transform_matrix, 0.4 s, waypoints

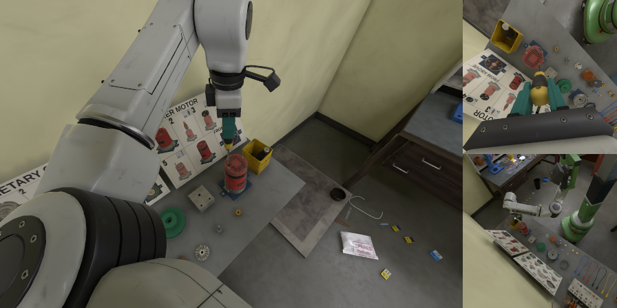R 832 162 354, 0 0 -100, -100 6 0, 31. Base. Head -6 52. Camera 517 187 651, 61 -6 -79, -10 -99 0
matrix: -0.058 -0.998 -0.005 0.832 -0.998 0.058 0.000 0.162 0.000 0.005 -1.000 0.354; gripper: 0.031
base: 0.000 0.000 0.000
head: -0.104 0.908

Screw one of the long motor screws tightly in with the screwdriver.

matrix: 0.331 -0.944 -0.005 0.832 -0.944 -0.331 -0.002 0.162 0.000 0.005 -1.000 0.354; gripper: 0.021
